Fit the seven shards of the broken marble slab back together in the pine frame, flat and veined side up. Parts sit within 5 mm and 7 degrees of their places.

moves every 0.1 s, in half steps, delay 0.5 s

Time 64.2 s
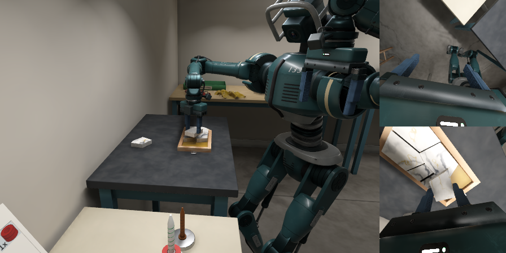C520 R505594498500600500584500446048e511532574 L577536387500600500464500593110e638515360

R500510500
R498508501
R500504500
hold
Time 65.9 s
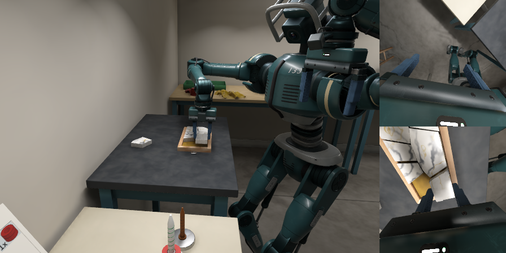C520 R513599490500600500599500485048e508534565 L577536387500600500464500593110e638515360

R500510500
R500508500
R500506500
R500504500
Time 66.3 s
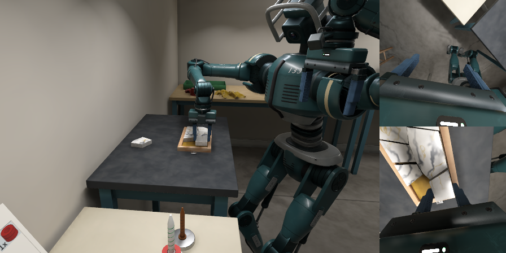C520 R513601490500600500599500485048e508535565 L577536387500600500464500593110e638515360

R500504500
hold
hold
R500504500500500500510
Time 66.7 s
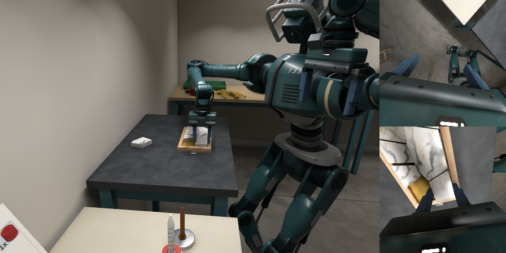C520 R513603490500600500599500485048e508536565 L577536387500600500464500593110e638515360

R500504500500500500506
hold
hold
hold
hold
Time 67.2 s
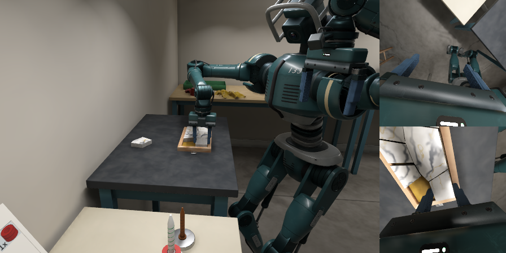C520 R513604490499600500599501485048e508536565 L577536387500600500464500593110e638515360

hold
R500494500499500498500
R498488501
R494480501500496500500
R485472501500490500540
R462468503500478500500
R436472507500462500500
